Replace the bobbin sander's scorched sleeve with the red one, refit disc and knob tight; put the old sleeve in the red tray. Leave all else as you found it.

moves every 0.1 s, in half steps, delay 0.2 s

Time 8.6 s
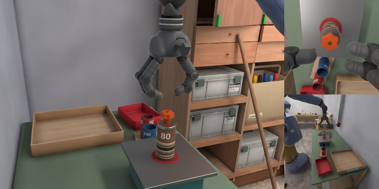C519 R518561415500600500406500466043t500466659i515532660m485532660e592462498

R504552500i500501500m500501500
R505534498t500499500
R504514497
hold
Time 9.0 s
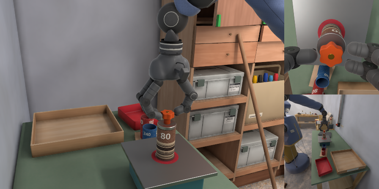C519 R519575415500600500406500467043t500467659i515532660m485532660e588467502

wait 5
R503498499
hold
hold
hold
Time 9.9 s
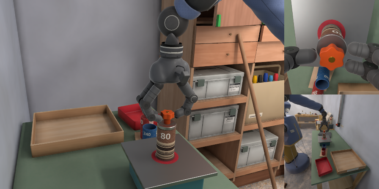C519 R519576415500600500406500467044t500466659i515532660m485532660e587469503

R502496496t500510500i500492500m500492500
R500496496500498500500t500513500i500488500m500488500
R502496496500496500500t500512500i500488500m500488500
R501498498500494500500t500497499i500496500m500496500
R501498498500494500500t500501497i500499498m500499498
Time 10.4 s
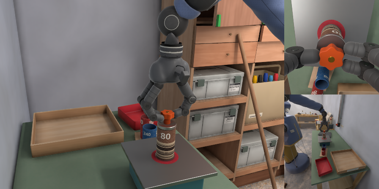C519 R519576415500600500406500466029t500473659i515525660m485525660e587469502

Rt500509493i500493495m500494495
R501498498500496500500t500517491i500489494m500489494
R501496498500488500500
R502494496502456501500t500518492i500486494m500487495e509486487
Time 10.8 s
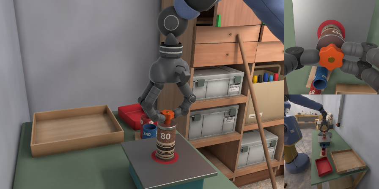C519 R519576415500600500407500463027t500474657i515523659m485523659e587469502

R502494496502420501500
R502494496500402500500e520474478
R501494498500398500500
R501494498500398500500e521474477
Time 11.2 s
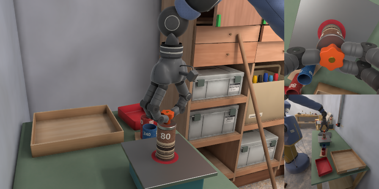C519 R519576415500600500429500430025t500475657i515523659m485522659e589466501

R501494498500398500500
R502494496500396500500e522474473
R502494496500394500500
R502494496502396501500e524474470
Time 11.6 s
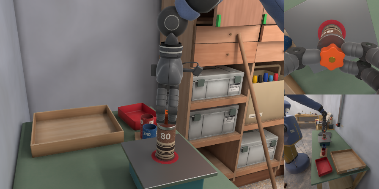C519 R519576415500600500497500400025t500475658i515523659m485522659e594460497

R502494496500396500500e525472468
R504494497500396500500
R503494499500394500500
R503494499500394500500e526476466
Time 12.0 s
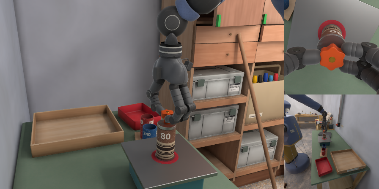C519 R519576415500600500568500426025t500475658i515523659m485522659e599454490

R503494499500396500500
R503494499499396502500e528476462
R503494499499396502500
R503492499499394502500
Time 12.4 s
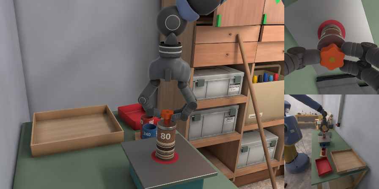C519 R519576415501600500600499495025t500475658i515523659m485523659e605449483

R503492499500396500500e525482459
R503492499500398500500e525482454
R503492499500402500500e517488466
R502492501499404502500e506496487
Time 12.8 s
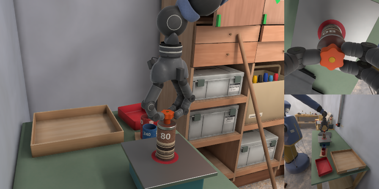C519 R519576415500600500575500566025t500475658i515523659m485523659e611444475

R502492501499406502500e500500500
R502492501500406500500e496502503
R500492500500406500500e495504502
R500492500500404500500e495502502
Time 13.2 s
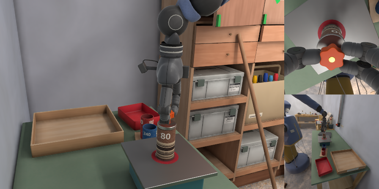C519 R519575415500600500514500599025t500475658i515523659m485522659e615442470

R500492500500404500500e495502502
R500492500500406500500e495502502
R500492500500404500500e496504503
R500490500500408500500e496502503
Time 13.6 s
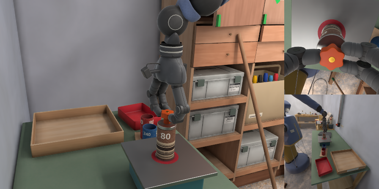C519 R519575415500600500446500584025t500475658i515523659m485522659e614442470

R501490498500436500500e496502503
R501492498500474500500e495502502
Re496502503
hold
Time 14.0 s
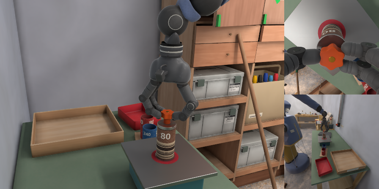C519 R519575415500600500410500544025t500475658i515523659m485522660e615442470

Rt500514493i500487494m500488494
R501492498500502500500t500506498i500494498m500495498
R501494498500504500500t500499500i500501500m500501500e486508515
R501496498500506500500t500498500i500502500m500502500e482512522
R501498498500506500500t500497499i500503499m500503499e482512522
R501500498500506500500t500497499i500504499m500504499e482512518
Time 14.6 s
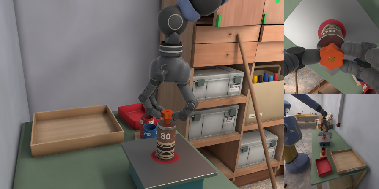C519 R519575415500600500411500545027t500474659i515524660m485523660e614443472

R501500498500508500500t500493501i500508500m500508500e479514523
R502500496502538501500t500494500i500506501e461530547
R502500496502576501500t500497500
R501498498500600500500i500501500
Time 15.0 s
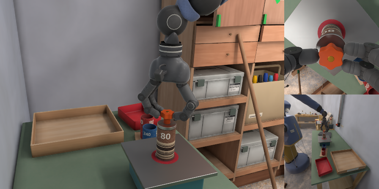C519 R519575415500600500413500549036t500469659i515528659m485528659e611445476

R502496496500606500500
R504498496500606500500
R504498497500604500500
R501498498500606500500
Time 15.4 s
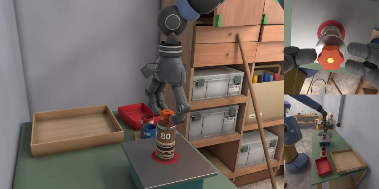C519 R519575415500600500461500592043t500466658i515532660m485532660e603451487

R501498498500606500500e471526522
R502498496503606499500
R504496497503604499500
R502498496500602500500
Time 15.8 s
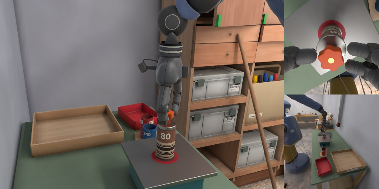C519 R519576415500600499537501593043t500466658i515532660m485532660e597457494

R501498498500600500500e473530522
R501498498500600500500
R504498497500600500500
R504498497500600500500e477528515
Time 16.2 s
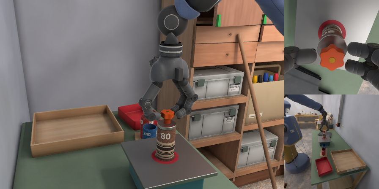C519 R519576415500600500591500542043t500466658i515532660m485532660e591463499

R502498496500600500500
R502498496500600500500
R503498499501602498500e477526511
R501498498501600498500
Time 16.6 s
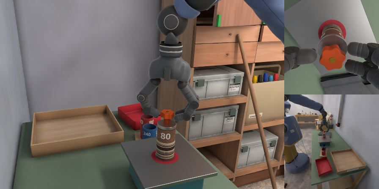C519 R519575415500600500595500469043t500466658i515532660m485532660e587469503

R502496496502600501500
R502498496502602501500e480526508
R502498496500602500500
R502498496500600500500e482524509
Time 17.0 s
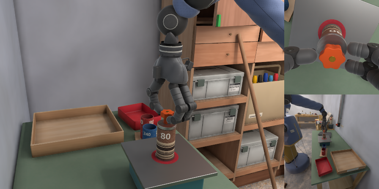C519 R519576415500600500549500413043t500466658i515532660m485532660e582474505

R503498499500600500500
R504496497500596500500e487520509
R503498499500592500500e503498499
R501498498500592500500e506492496
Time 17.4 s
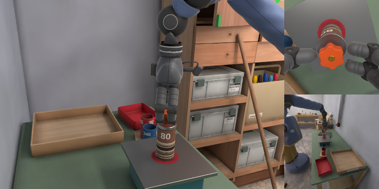C519 R519575415500600500477500403043t500466658i515532660m485532660e579479507

R504496497500596500500
R502498496500598500500e485522508
R501500498500594500500e490514506
R501498498500588500500e505492498
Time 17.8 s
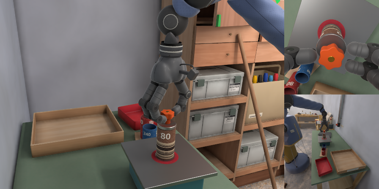C519 R519575415500600500420500440043t500466658i515532660m485532660e579479507

R504496497500560500500
hold
R503500499500504500500
hold
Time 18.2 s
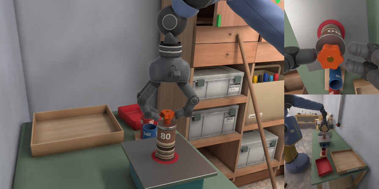C519 R519575415500600500400500496043t500466658i515532660m485532660e579479507

R501498498t500504500i500498500m500498500
Rt500512500i500489500m500489500e506490496
R504498497500496500500t500504499i500498499m500498499e511484492
R504496497500494500500t500508497i500495498m500495498e509488496
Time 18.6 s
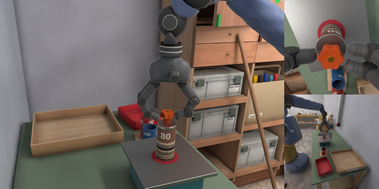C519 R519576415500600500400500498042t500467658i515532660m485532660e579479507

Rt500513493i500493496m500493496
R498498499500496500500t500516492i500489495m500489495
R498498499502494501500m500492496
R496496498500494500500t500518492i500489497m500490497
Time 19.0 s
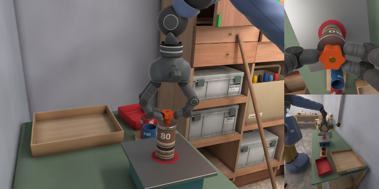C519 R519576415500600500400500495030t500472658i515525658m485525658e581476506

R496496498500492500500
R496496498500464500500
R496496498500426500500t500518491i500490496e511486492
R496496498500404500500
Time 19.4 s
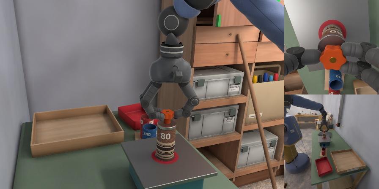C519 R520576415500600500400500490025t500474658i515522658m485522657e581476506

R497496496500398500500t500517491e515478487
R497496496500398500500
R497496496500398500500t500516492i500491496m500492497e517476484
R499496497500398500500i500492496m500493497
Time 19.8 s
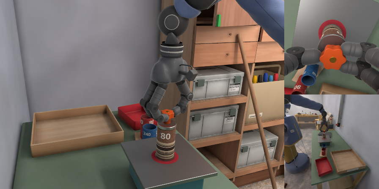C519 R519576416500600500425500434025t500474658i515522658m485522658e584472504

R500496496500398500500e519474480
R500496496500398500500t500515493i500492497
R501496494500398500500
R501496494502398501500e521474475
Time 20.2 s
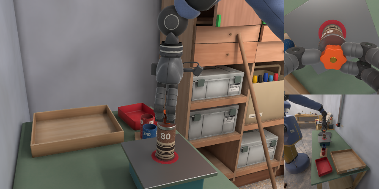C519 R519576416500600500489500401025t500474658i515522658m485522658e588467501

R503496495502396501500
R503494495500396500500e522472473
R504496496500396500500
R504494496500394500500
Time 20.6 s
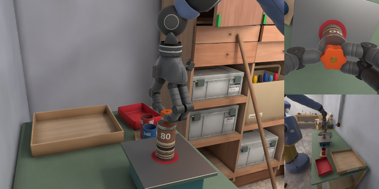C519 R519575416500600500559500419025t500475658i515523658m485522658e593461497

R506494496500394500500t500514493e526474470
R506496496499392502500
R506494496501392503500
R507494499499392502500e528474467
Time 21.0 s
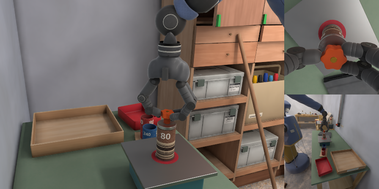C519 R518575415501600500598499482025t500475658i515523659m485523658e598455492

R507494499500392500500
R506494501500394500500
R506494501499392502500e526478466
R505494503499392502500
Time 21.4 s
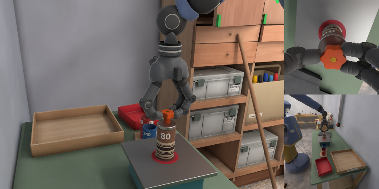C519 R519575415501600500582500557026t500474659i515522659m485522658e605450484

R504494502500394500500
R503494504500394500500e525482459
R503494504497394501500
R503494504499396502500e513490478
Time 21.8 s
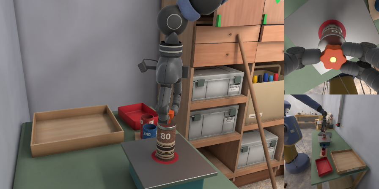C519 R519575415500600501519499598026t500474659i515522659m485522658e611445476

R500494504500400500500t500513493m500494497e502498492
R500494504500402500500e496502498
R498494504498402499500e496502503
R499492502498420499500e496502504
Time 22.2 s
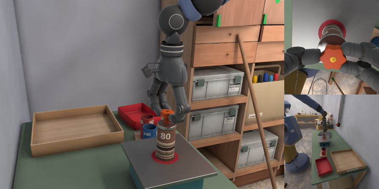C519 R519575415500600501446499584026t500474659i515522659m485522658e615442470

R499492502500458500500e494504504
Re494504504
R497494501500498500500
hold
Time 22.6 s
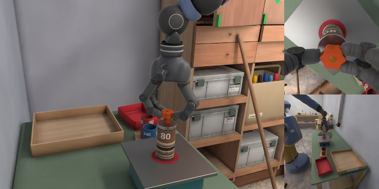C519 R519575415500600500411500545026t500474659i515522659m485522658e615442471

hold
R497494501500502500500t500508497i500496498m500497499
R497496501500504500500t500501500i500499500m500499500e487508518
R497498501500504500500t500499500i500501500m500501500e480512526
R499500502500506500500t500498500i500503500m500503500e480512526
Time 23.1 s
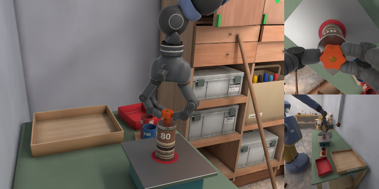C519 R519575415500600500410500544026t500474659i515522659m485522658e614442471

R500500500500506500500t500497499i500504500m500504500e483512521
R501500498500512500500t500494500i500508500m500508500e477518529
R500500496500546500500i500507501m500507501e458532553
R501500498500584500500t500497500
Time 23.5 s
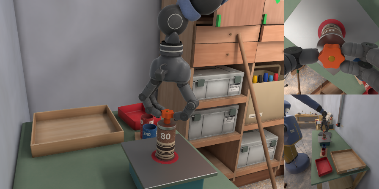C519 R519575416500600500412500548032t500470659i515524659m485525659e612444475

R501498498500602500500i500503501
R503496495502604501500t500501500
R504496496502604501500
R504498497500606500500t500501500
